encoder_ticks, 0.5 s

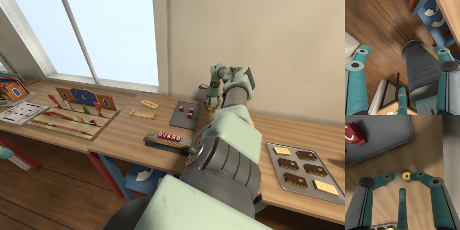R joints 25 96 -58 39 -86 88 -138, 167 -831 45, -1 0 -100, -61 -79 0, 38, tips 0 -27 147, 23 14 147, -24 14 147. L joints 119 16 -90 90 -104 121 -56, 451 29 318, 0 0 -100, 0 -100 0, 142, tips 0 82 147, 71 -41 147, -71 -41 147. Torso joints 348. Base. Head -62 39. Camera 64 -79 553, 36 -68 -64, -89 -47 0
2327,3135,1384,2490,1072,3049,482,38,0,-27,147,23,14,147,-24,14,147,3397,2235,1026,3075,867,3424,1416,142,0,82,147,71,-41,147,-71,-41,147,348,0,0,2048,1339,2495

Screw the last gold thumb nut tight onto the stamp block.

2352,3049,1457,2338,965,3101,389,39,0,-27,147,23,13,147,-23,13,147,3397,2235,1027,3076,867,3424,1416,142,0,82,147,71,-41,147,-71,-41,147,348,0,0,2048,1340,2495
